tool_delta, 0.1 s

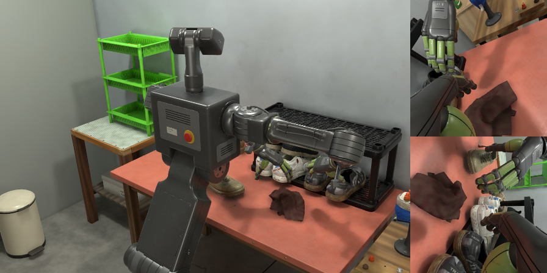R 438 855 1491, 34 79 51, -83 0 56, 96, tips 15 -18 120, 21 112 121, 4 112 122, -13 112 118, -28 107 100. L 232 871 1522, 0 100 0, -97 0 22, 96, tips 15 18 120, 21 -111 121, 4 -112 122, -13 -112 119, -28 -110 98. Base. Camera 1024, -2 40 92, 100 5 0

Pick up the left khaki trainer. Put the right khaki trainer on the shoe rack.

R501499500t500500500i500500500m500500500r500500500l499503498 L501499500500500500500t500500500i500500500m500500500r500500500l499500500 B500504500
